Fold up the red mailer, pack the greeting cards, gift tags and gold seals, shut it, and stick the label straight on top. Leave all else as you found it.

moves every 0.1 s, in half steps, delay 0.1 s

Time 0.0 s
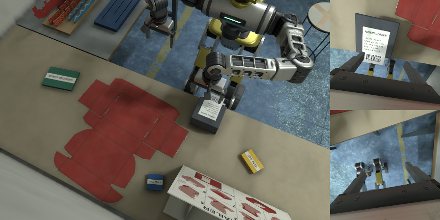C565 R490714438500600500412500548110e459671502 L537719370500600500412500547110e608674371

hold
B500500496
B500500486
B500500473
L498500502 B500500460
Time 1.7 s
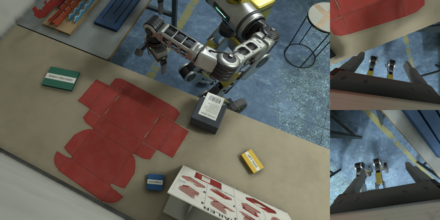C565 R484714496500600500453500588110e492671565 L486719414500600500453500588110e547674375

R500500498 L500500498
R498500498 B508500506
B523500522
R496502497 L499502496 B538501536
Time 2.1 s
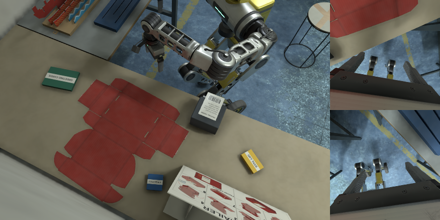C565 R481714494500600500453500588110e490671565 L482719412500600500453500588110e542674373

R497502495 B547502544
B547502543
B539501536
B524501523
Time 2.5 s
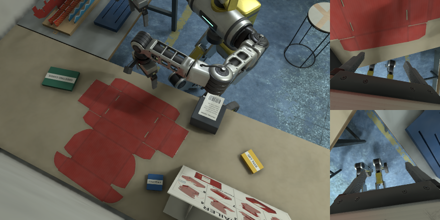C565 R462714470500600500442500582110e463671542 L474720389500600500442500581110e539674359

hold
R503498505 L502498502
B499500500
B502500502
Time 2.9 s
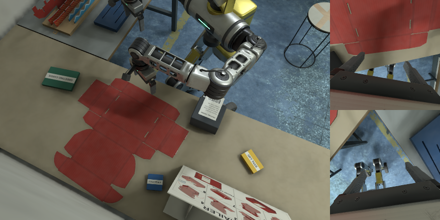C565 R461714468500600500441500581110e460671539 L474719387500600500441500581110e539674357

B504500503
B505500504
B506500505
B506500506
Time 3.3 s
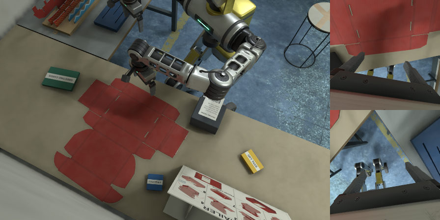C565 R459714466500600500440500580110e457671537 L473719385500600500440500580110e539674356

B507500507
B508500507
B508500508
B508500508
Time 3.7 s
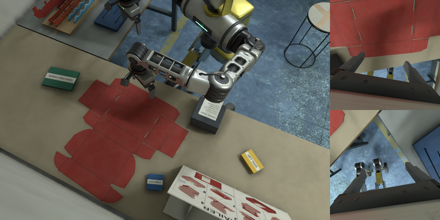C565 R456714461500600500438500579110e453671533 L472720381500600500438500578110e538674353

B509500509
B510500509
B510500509
B510500510
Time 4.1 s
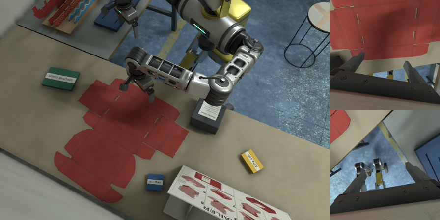C565 R453714457500600500436500577110e449671529 L471720377500600500436500577110e538674351

B511500510
B511500510
B511500510
B510500510
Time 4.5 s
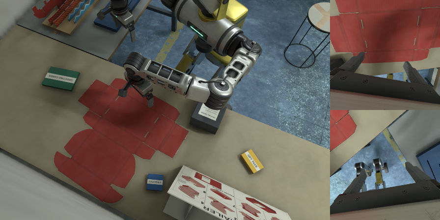C565 R450714450500600500434500575110e442671521 L470719370500600500434500575110e538674347

B510500510
B510500510
B510500510
B510500509
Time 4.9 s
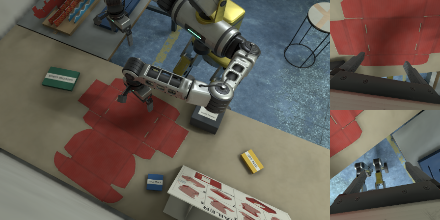C565 R446714444500600500431500573110e437671514 L470719365500600500431500573110e538674343

B510500508
B509500508
B508500508
B507500507
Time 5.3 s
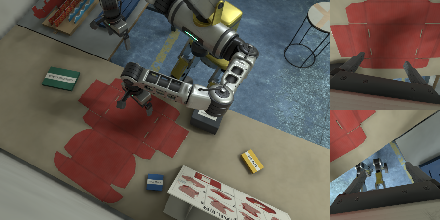C565 R444714439500600500430500571110e433671509 L469719360500600500429500571110e538674340

B507500506
B506500506
B505500505
B504500504
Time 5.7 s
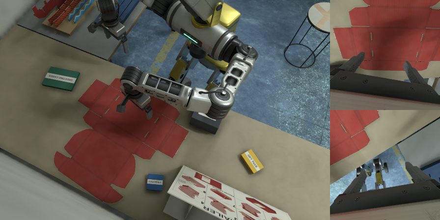C565 R442714435500600500428500570110e430671506 L469720357500600500428500570110e538674339

B504500504
B503500503
hold
B501500501
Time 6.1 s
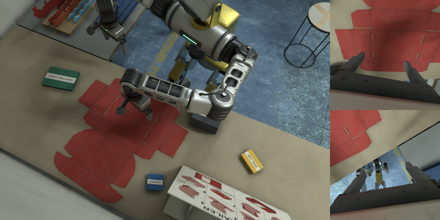C565 R441714433500600500428500569110e428671503 L469720356500600500428500569110e538674337

hold
hold
hold
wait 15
R483512456493498505500 L488516455490496510488
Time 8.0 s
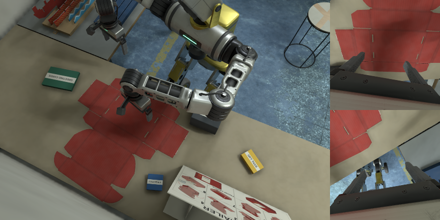C565 R441714433500600500428500569110e428671503 L469719355500600500428500569110e538674337

R465522410488496512500 L476532408480492521476
R461526391485494514500e486476428 L473538390477490524500
R460526393483494513500e490480429 L473534391475490526488
R460524395483494515500 L473534391475488526500
